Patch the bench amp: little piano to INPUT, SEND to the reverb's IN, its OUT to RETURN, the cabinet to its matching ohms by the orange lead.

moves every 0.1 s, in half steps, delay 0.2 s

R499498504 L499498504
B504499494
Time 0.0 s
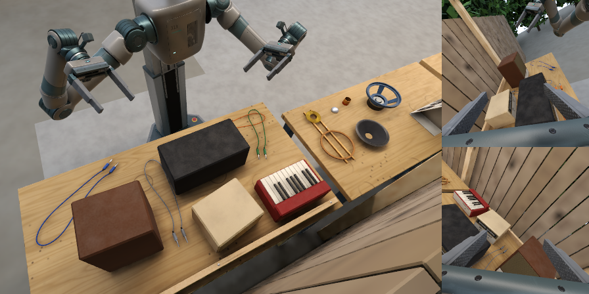C557 R421666398568542439454459421128e338713435 L544680463434530431441537572128e586732554

B514495480
B527491461
B537487448
L500504487 B542485442
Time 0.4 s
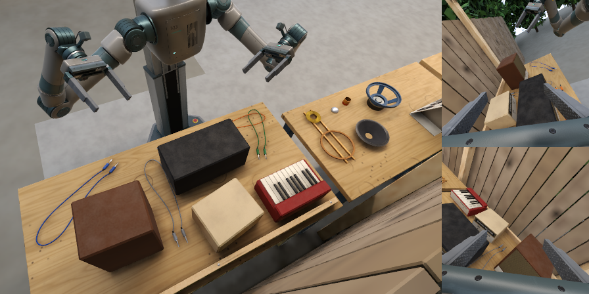C557 R414665397564542435450459424128e333713436 L541680454431530434445537575128e588732541

R500502494 B539486446
B531489457
B517494474
hold
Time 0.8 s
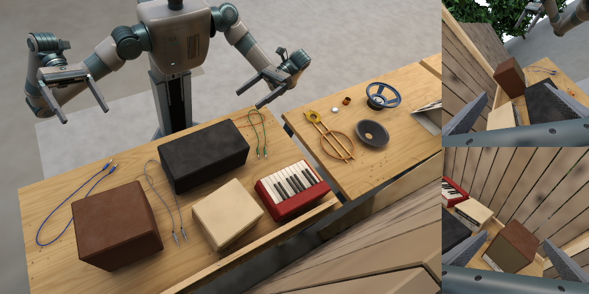C557 R396667383553543427439460432128e322713438 L530681421421531446458536583128e589732503

hold
hold
hold
hold
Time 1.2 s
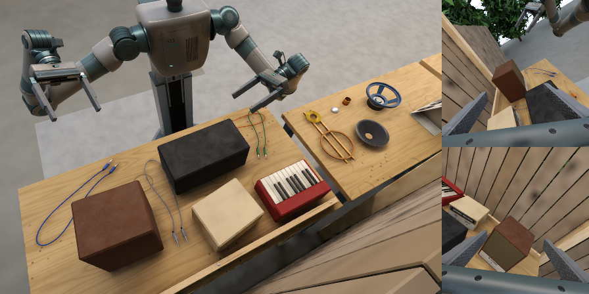C557 R393665387552542425438459433128e320713439 L528680422421530447459537583128e589732500

hold
hold
hold
hold
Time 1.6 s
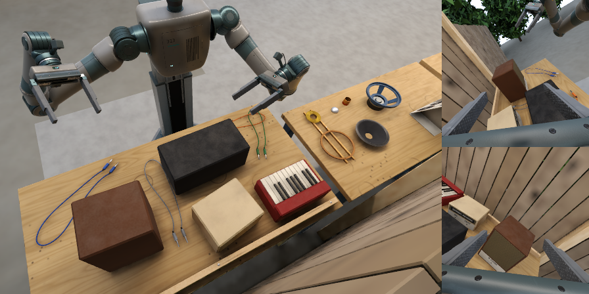C557 R393666384552542426438459433128e320713439 L528681420421530448459537583128e589732499

hold
hold
hold
L499510496501492497495
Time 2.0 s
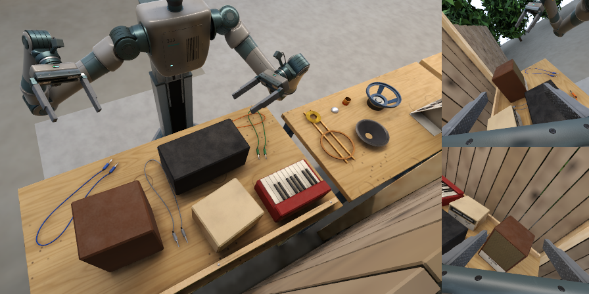C557 R393666385552542426438459433128e321713439 L528680420421530447459537583128e589732499

L497522491502482493487
L495538480504470488500
L493546473506464485492
L493554467509460484500
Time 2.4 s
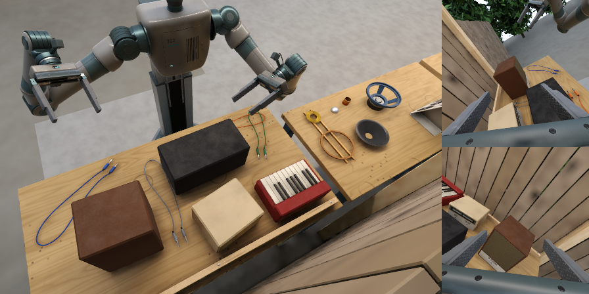C557 R393666385552542426438459433128e321713439 L527684418427534441453537580115e589733501

L493556467512458485492
L493556467512456485500e480508479
L493554468513456487491
L493552468515456488500
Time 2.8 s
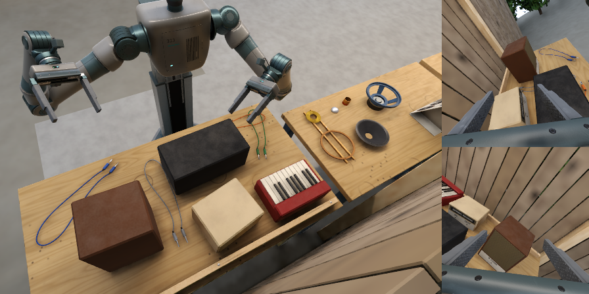C557 R393666385552542426438459433128e321713439 L526694412447544428437537569099e588734500

L493552468516456490493
L493552468518456492500
L493554468519456494492
L493552468520456495500e469482445
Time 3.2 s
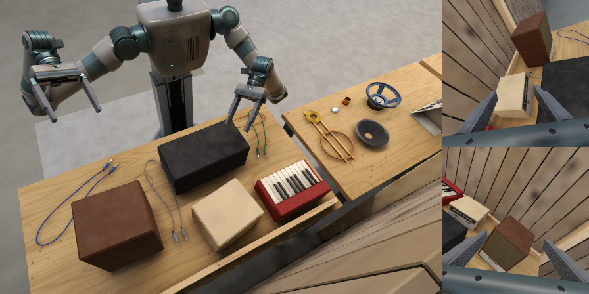C557 R393666385552542426438459433128e320713439 L524704405470554421423536553083e582735493

L491552469520456497492e487468450
L492552471519456500500e498450450
L494552470520456502493e500444449
L494552470520458504500e493444448
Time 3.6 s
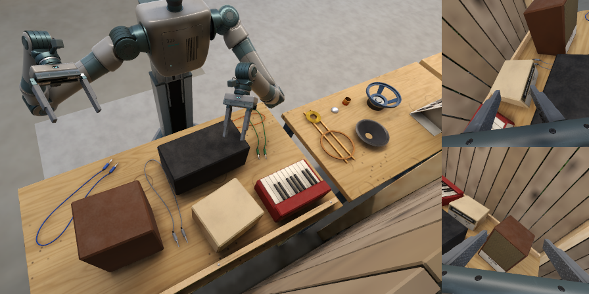C557 R393666385552542426438459433128e321713439 L523713399492564423412532535067e578731483

L494550470519458506492e488444447
L492550471520458508500e484446448
L494550470518458509493e481446450
L494550470517458511500e479446452
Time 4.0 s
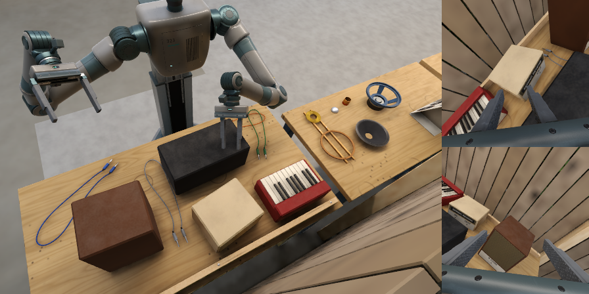C557 R393666385552542426438459433128e320713439 L521723393509572432405526514052e576721474

L492550471515458512492e476452455
L493548473513456514500e475454458
L493548473513456514493e473456459
L495548472512458517500e474456462
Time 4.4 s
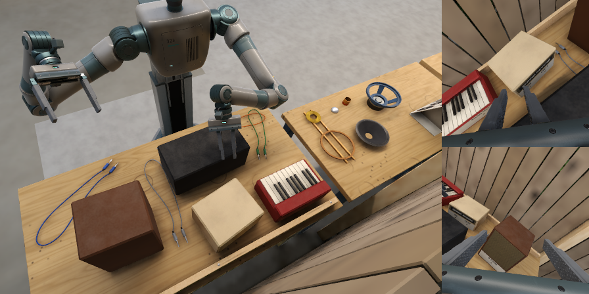C557 R393666385552542426438459433128e320713439 L520732387521580443402519491037e573712466

L492546471510458518493e476458466
L494546470509458520500e477460470
L493546473506458519494e475462471
L495544474506458519500e474472475
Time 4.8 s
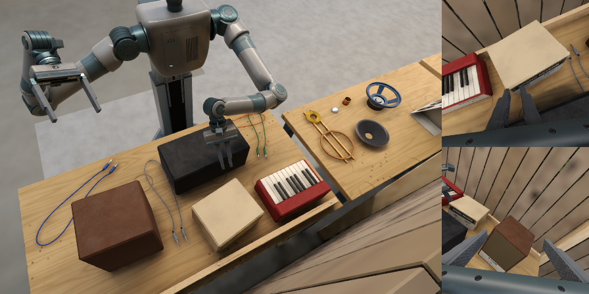C557 R393666385552542426438459433128e320713439 L519741382526586455406511466023e568705460

L494540477504462518497e473480477
L495532480501468516500e476496485
L495524487500476513500e480504490
L498514494
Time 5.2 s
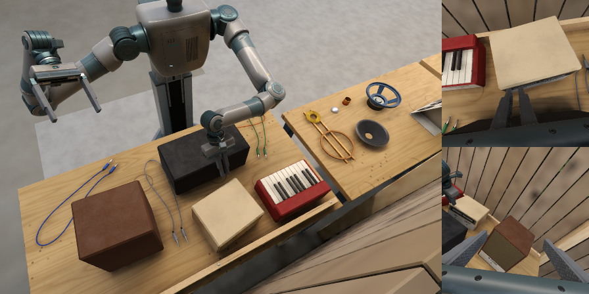C557 R393666384552542426438459433128e320713439 L518748377526590465416503445014e564701456

hold
hold
hold
hold
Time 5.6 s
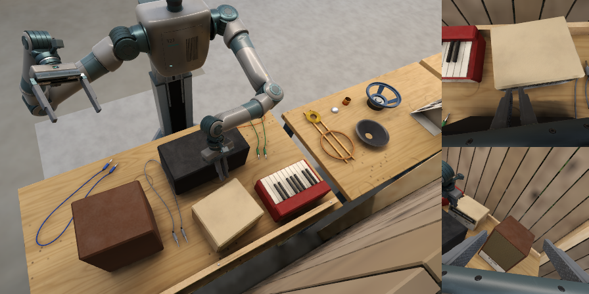C557 R393666385552542426438459433128e320713439 L517751376525591466420500440014e563702456

hold
L501496504
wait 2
L500520506500498500500
L500546506
L500570506
L501578504
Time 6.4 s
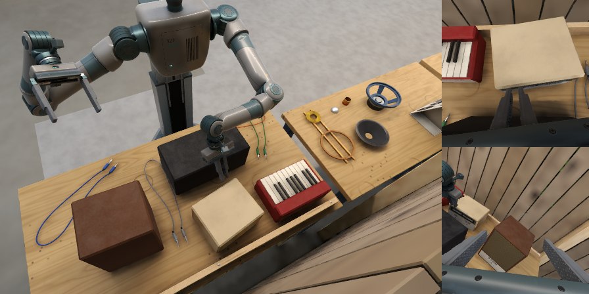C557 R393666385552542426438459433128e321713439 L517752376525591466420500440014e563703456

L501580504
L503576501
L507556496
L513534487
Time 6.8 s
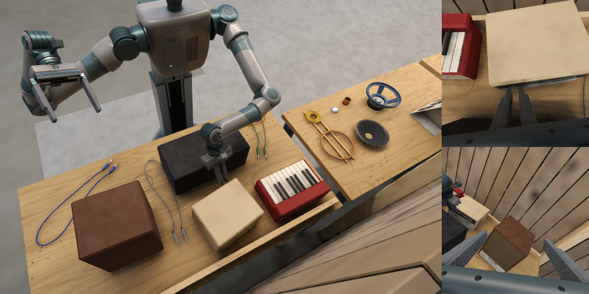C557 R393666385552542426438459433128e320713439 L517766376525591466420500440014e562711458

L517512482
L517502477
L524498473
L528496465
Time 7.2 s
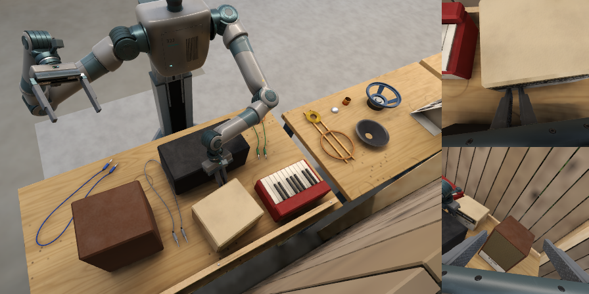C557 R393666385552542426438459433128e320713439 L518773375525591467420500440014e561713459

L529496467
hold
L521494474
hold
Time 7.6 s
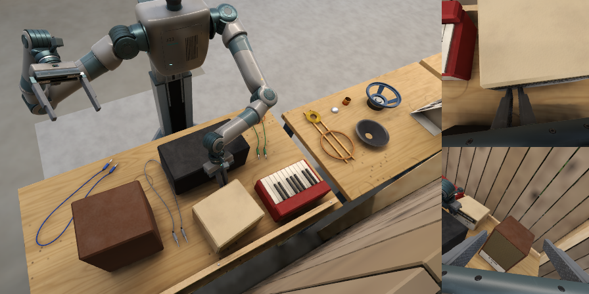C557 R393666386552542426438459433128e320712439 L520773373524592469420501440012e560712458

hold
hold
hold
hold
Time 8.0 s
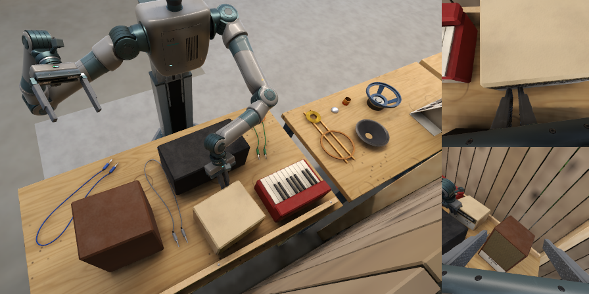C557 R393666385552542426438459433128e321713439 L521773372524592469420501440013e560712458

L516494478
L523494469
L529494461
L531494455
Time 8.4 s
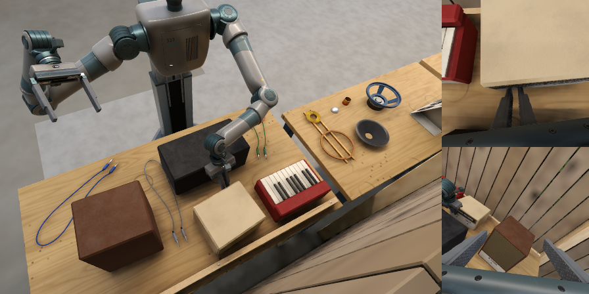C557 R393666385552542426438459433128e321713439 L521773372524592469420501440012e560711457

L530494458
L524494464490498497500
hold
hold
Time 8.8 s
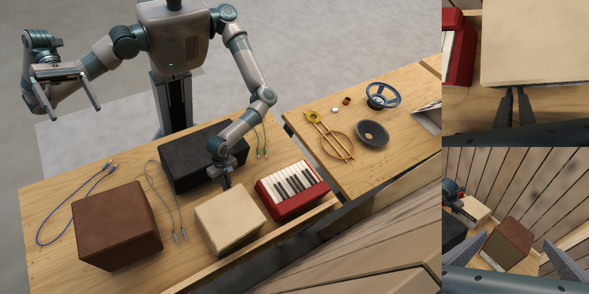C557 R393665386552542426438459433128e320713439 L524773369524592470420501440012e559710457

hold
hold
hold
hold
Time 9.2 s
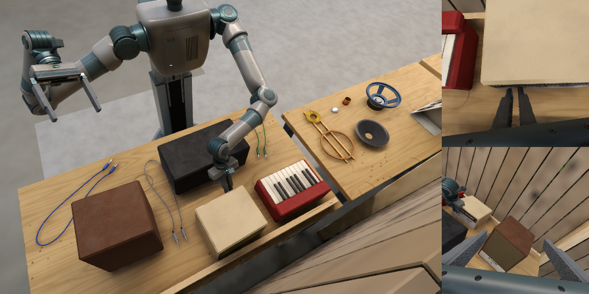C557 R393666385552542426438459433128e321713439 L525773367525592469420501440012e559710456

L494492502
L481486519
L468464536
L464442550
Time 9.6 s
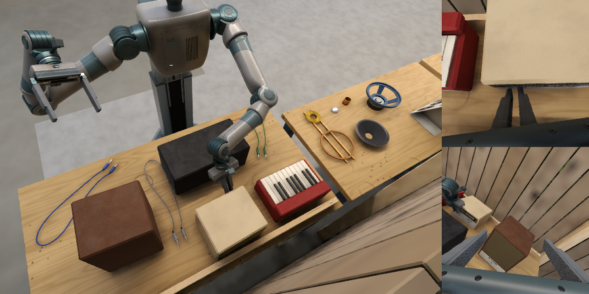C557 R393666385552542426438459433128e321713439 L525772367526591468420501439013e560710457

L468428549
L476436540
L487460524
L495482510
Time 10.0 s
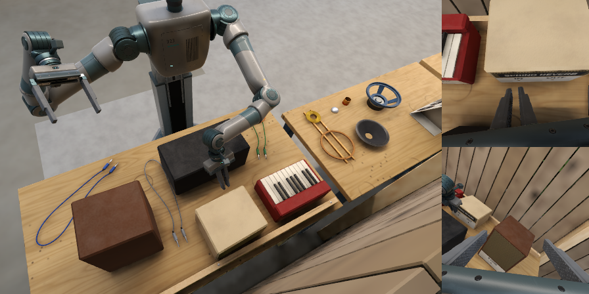C557 R393666385552542426438459433128e320713439 L519763374526590466420500440014e562708457

hold
hold
hold
R509498490501502502500 L492470503500502500500
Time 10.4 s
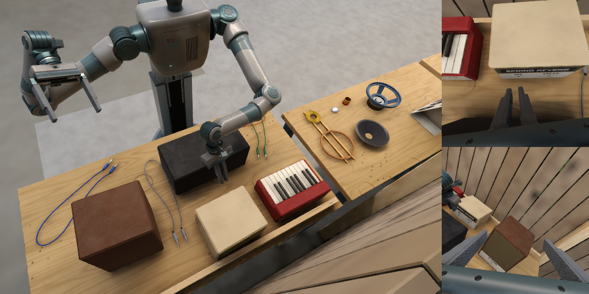C557 R393666384552542426438459433128e320713439 L517760376526590466420500440014e562707457

R521500474503504501493 L483442500497506499500
R534504450505508502500 L471406495497510499500
R542508437505510502495 L463386491497512499503
R547508427506512504500 L459372491497512499500e483410468
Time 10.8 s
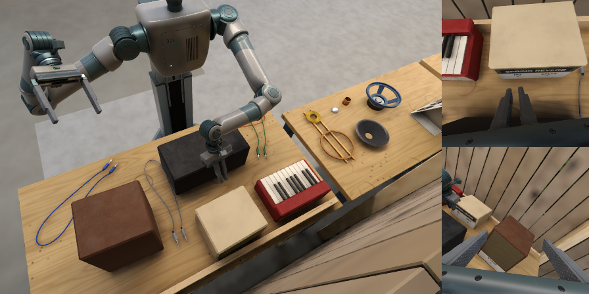C557 R395666381551543425437460434121e319709438 L516754376525590465419500441014e562703455

R550508424508512504494 L459368491497512499500e483390468
R552508423508514504500 L459368493497512497500e479386471
R551508427510516503490 L459368493497514499500e477378476
R543514447511520502500 L461368492497514499500
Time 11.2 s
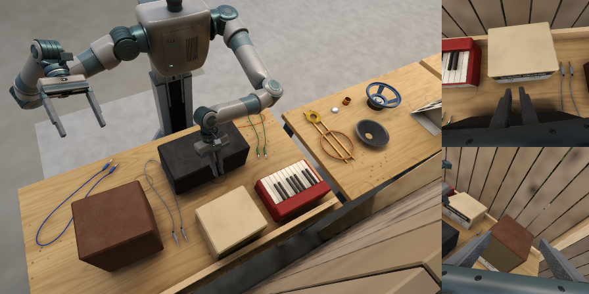C557 R403668368544548424433461436110e315692436 L508732373523589462415500447017e559685450

R532518470516524503490 L461366492496514499503e473394488
R525520492518526502500 L458368493496514499500e468388492
R518518502520526502492 L459366493496512499500e462390494
R514518510519524500500 L459368491497512499500e456400496
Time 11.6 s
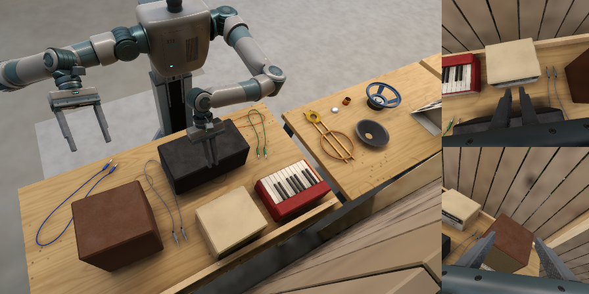C557 R410671359533555424426465442090e315664435 L501710371521588458411500455020e555666448

R511518513516522499496 L461376492497512499500
R508514510514518497500 L466394493497512499500
R505508509510514499500 L473416496
R504504507 L485450501497504499500
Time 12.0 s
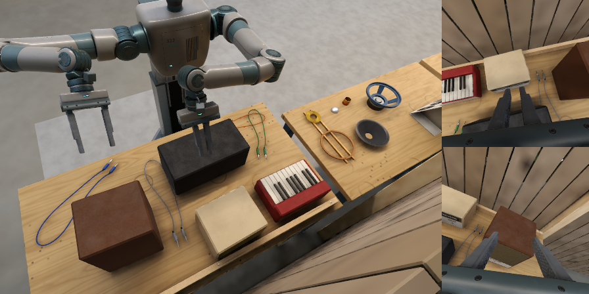C557 R413675359522564426418471450078e319646434 L494687370519588455408500462020e548649447

hold
hold
hold
hold
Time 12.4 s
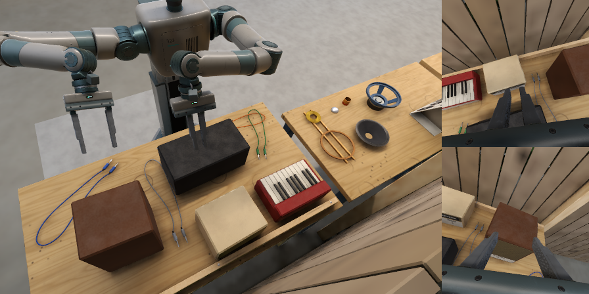C557 R413676360519566428416473453078e320643433 L491679369518587454407500464020e545646447

hold
hold
R501494508
hold
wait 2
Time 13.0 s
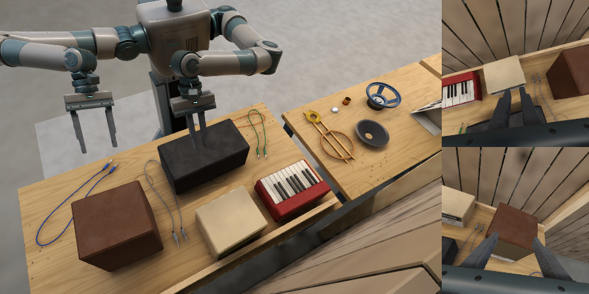C557 R413676360519566428416473453078e320643434 L491679369518587454407500464020e546646447

hold
B498505500
B495514500
L504496507 B490527500
B486538500
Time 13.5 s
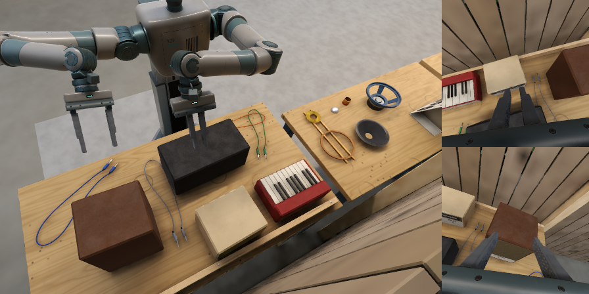C557 R413676361519566428416473453078e322642436 L492679369518587454407501464020e547646449

B482548500
B479555500
B478560500
L496500501 B477562500
